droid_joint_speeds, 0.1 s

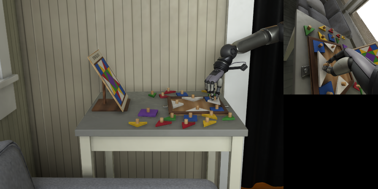R joints 152 71 22 123 -68 -38 -20, 424 -174 43, 0 1 -100, 60 80 1, 3, tips 15 27 105, 14 47 106, 5 38 53, -9 36 47. Torso joints 605. Base. Camera 363 1117 406, 27 -93 -27, -96 -27 -2

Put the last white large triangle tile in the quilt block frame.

[-0.23, -0.03, 0.09, -0.03, -0.08, 0.12, 0.01, 1.00, 0.000, 0.000, 0.000, 0.000, 0.000, 0.000, 0.000, 0.000, 0.000, 0.000, 0.000, 0.000, 0.002, 0.000, 0.000, 0.00]
